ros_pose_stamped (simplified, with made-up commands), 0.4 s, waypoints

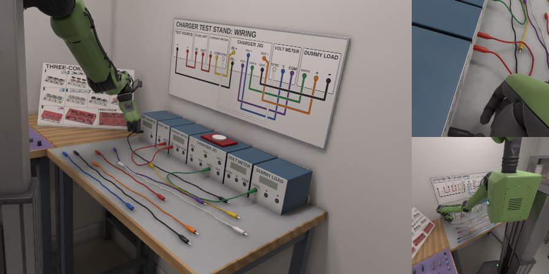R 518 -440 55, 38 -15 -91, -91 -23 -34, 6, tips 17 31 106, 18 62 108, 7 43 74, -10 40 66. Base. Camera -974 -258 536, 90 -30 -31, -29 -95 11
pose: {position: {x: 0.5180, y: -0.4403, z: 0.0547}, orientation: {x: -0.760, y: 0.617, z: -0.197, w: 0.063}}
gripper: {position: 0.0061}
thumb: {thumb_x: 0.0173, thumb_y: 0.0314, thumb_z: 0.1064}
index: {index_x: 0.0178, index_y: 0.0621, index_z: 0.1078}
middle: {middle_x: 0.0065, middle_y: 0.0429, middle_z: 0.0736}
ring: {ring_x: -0.0098, ring_y: 0.0401, ring_z: 0.0661}
base: {forward: 0.0000, left: 0.0000, turn_left: 0.000}

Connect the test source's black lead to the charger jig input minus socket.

pose: {position: {x: 0.4485, y: -0.4707, z: 0.0654}, orientation: {x: -0.815, y: 0.536, z: -0.220, w: 0.024}}
gripper: {position: 0.0059}
thumb: {thumb_x: 0.0175, thumb_y: 0.0309, thumb_z: 0.1063}
index: {index_x: 0.0178, index_y: 0.0617, index_z: 0.1077}
middle: {middle_x: 0.0065, middle_y: 0.0430, middle_z: 0.0739}
ring: {ring_x: -0.0098, ring_y: 0.0406, ring_z: 0.0658}
base: {forward: 0.0001, left: 0.0000, turn_left: -0.001}
